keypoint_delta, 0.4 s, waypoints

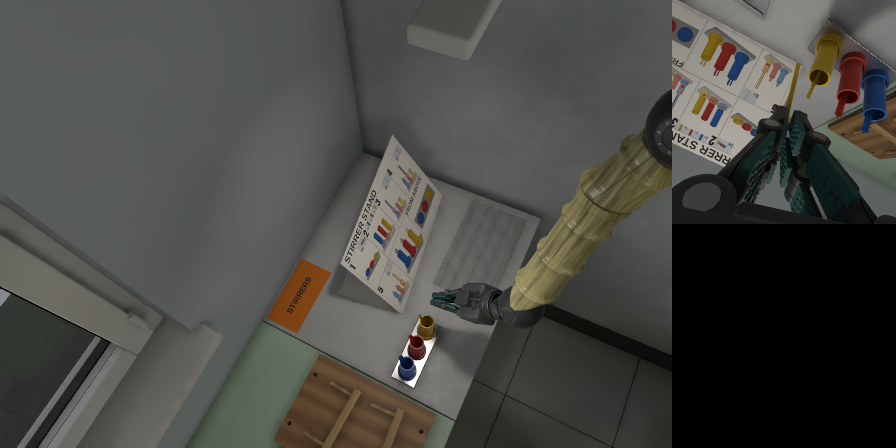R 92 1224 404, -59 74 32, -29 17 -94, 5. Base. Camera 1467, -12 88 45, 99 13 0

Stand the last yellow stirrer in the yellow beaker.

R474508486503502495498494506 B500500500
